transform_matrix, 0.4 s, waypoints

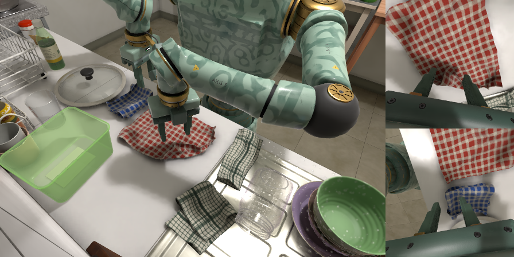R 376 -116 386, -1 1 -100, 100 3 -1, 40. L 471 69 352, 0 0 -100, -83 56 0, 55. Base. Camera 770 325 810, -55 -37 -75, -58 82 2
right matrix: -0.025 1.000 -0.008 0.376 1.000 0.025 0.005 -0.116 0.006 -0.008 -1.000 0.386; gripper: 0.040
left matrix: -0.556 -0.831 0.003 0.471 -0.831 0.556 -0.003 0.069 0.001 -0.004 -1.000 0.352; gripper: 0.055
base: 0.000 0.000 0.000

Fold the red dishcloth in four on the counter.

right matrix: -0.025 1.000 -0.008 0.376 1.000 0.025 0.005 -0.116 0.005 -0.008 -1.000 0.386
left matrix: -0.538 -0.843 0.002 0.479 -0.843 0.538 -0.004 0.080 0.002 -0.004 -1.000 0.316
